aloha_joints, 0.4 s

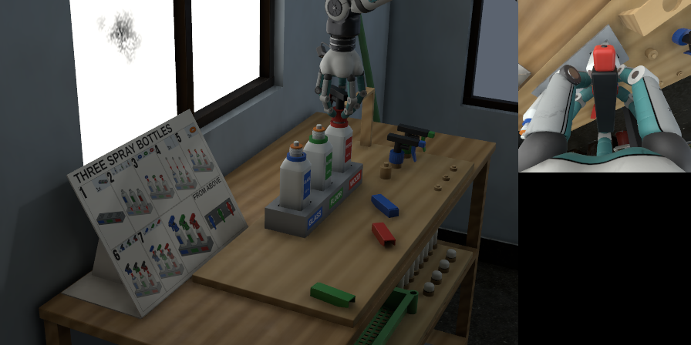R joints 13 39 78 0 62 168, 677 -138 221, 0 0 -100, -100 1 0, 31, tips 0 -22 147, 22 -7 147, 14 20 147, -15 20 147, -21 -7 147. Torso joints 674. Base. Camera -51 1645 882, 43 -81 -40, -88 -47 1
[0.221, 0.689, 1.370, -0.001, 1.078, 2.932, 0.20, 0.000, -0.022, 0.147, 0.022, -0.007, 0.147, 0.014, 0.020, 0.147, -0.015, 0.020, 0.147, -0.021, -0.007, 0.147, 0.674, 0.000, 0.000, 0.000]

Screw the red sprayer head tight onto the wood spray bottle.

[0.220, 0.690, 1.368, -0.002, 1.081, 2.938, 0.24, 0.000, -0.027, 0.146, 0.026, -0.008, 0.146, 0.017, 0.023, 0.146, -0.017, 0.024, 0.146, -0.026, -0.009, 0.146, 0.674, 0.000, 0.000, 0.000]
